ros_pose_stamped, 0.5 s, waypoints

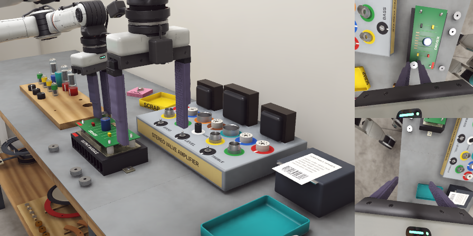R 524 -203 1016, 0 0 -100, 91 42 0, 108. L 425 204 908, 1 0 -100, -76 -65 -1, 25. Camera 467 -850 1288, 14 92 -36, 99 -16 -3
right_pose: {position: {x: 0.5242, y: -0.2025, z: 1.0164}, orientation: {x: -0.538, y: -0.843, z: 0.002, w: 0.000}}
right_gripper: {position: 0.1076}
left_pose: {position: {x: 0.4251, y: 0.2040, z: 0.9081}, orientation: {x: -0.909, y: 0.417, z: -0.006, w: 0.002}}
left_gripper: {position: 0.0246}

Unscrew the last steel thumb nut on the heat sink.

right_pose: {position: {x: 0.5241, y: -0.2024, z: 1.0163}, orientation: {x: -0.538, y: -0.843, z: 0.003, w: 0.000}}
left_pose: {position: {x: 0.4252, y: 0.2040, z: 0.9081}, orientation: {x: -0.998, y: -0.066, z: -0.003, w: -0.002}}
left_gripper: {position: 0.0001}
